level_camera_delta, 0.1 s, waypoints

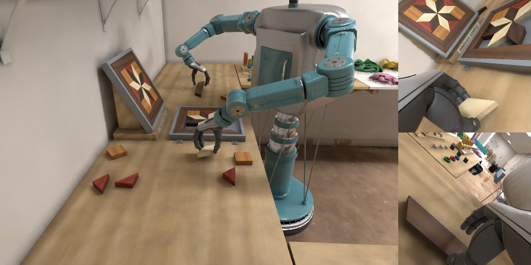R 5 474 1552, 0 100 0, 100 0 -9, 52, tips 15 13 125, 21 80 125, 4 81 126. L 31 483 797, 0 100 0, 88 0 -48, 36, tips 15 -20 125, 21 -70 126, 4 -71 125. Base. Camera 519, 0 47 88, 100 0 0

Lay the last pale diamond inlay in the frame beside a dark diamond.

R500500500501500501501t500500500i500500500m500499500 L510470540500520500486t501486498i500510498m500504499 B500500500
